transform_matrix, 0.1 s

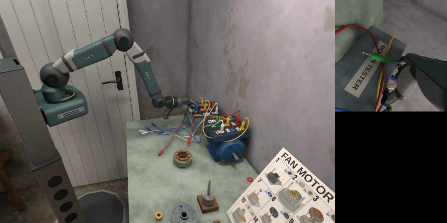R 656 -334 114, 41 -87 -29, 91 42 1, 43, tips 13 8 112, 14 89 113, 6 44 75. Base. Camera -113 -967 657, 56 67 -49, 75 -66 -3
matrix: -0.111 0.907 0.406 0.656 0.270 0.421 -0.866 -0.334 -0.956 0.013 -0.292 0.114; gripper: 0.043; thumb: 0.013 0.008 0.112; index: 0.014 0.089 0.113; middle: 0.006 0.044 0.075
base: 0.000 0.000 0.000

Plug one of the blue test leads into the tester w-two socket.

matrix: -0.112 0.906 0.409 0.652 0.271 0.424 -0.864 -0.328 -0.956 0.014 -0.292 0.127; gripper: 0.042; thumb: 0.018 0.008 0.112; index: 0.015 0.085 0.114; middle: 0.006 0.043 0.075
base: 0.000 0.000 -0.001
